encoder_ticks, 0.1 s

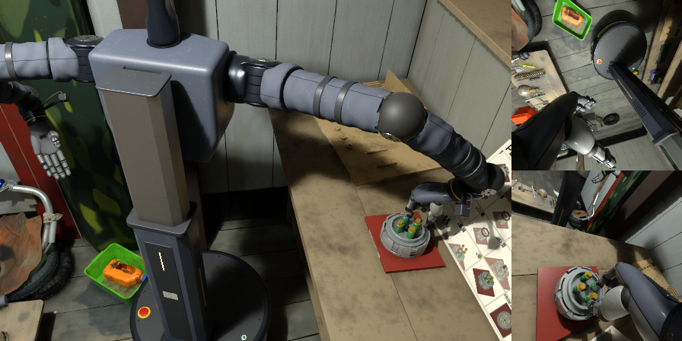R joints 65 118 -119 69 -28 79 32, 46 -651 894, 0 -1 -100, 33 94 -1, 8, tips 15 31 124, 16 63 125, 7 45 63, -10 43 56, -22 42 51. L joints 75 122 -126 118 105 -81 37, 11 377 912, -63 -77 -9, -1 -11 99, 96, tips 15 12 123, 21 -106 124, 4 -106 125, -13 -107 122, -28 -104 102. Torso joints 732. Base. Camera -802 -437 1798, 70 19 -69, 25 -97 -1
2790,3390,691,2839,1725,2942,2415,8,15,31,124,16,63,125,7,45,63,-10,43,56,-22,42,51,2906,3440,611,3392,3248,1123,2469,96,15,12,123,21,-106,124,4,-106,125,-13,-107,122,-28,-104,102,732,0,0,2048

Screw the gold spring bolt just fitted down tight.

2749,3348,749,2848,1593,3002,2269,9,15,30,124,15,64,125,7,44,67,-10,42,59,-22,41,54,2905,3441,613,3393,3248,1121,2469,96,15,12,123,21,-106,124,4,-106,125,-13,-107,122,-28,-104,102,732,0,0,2048
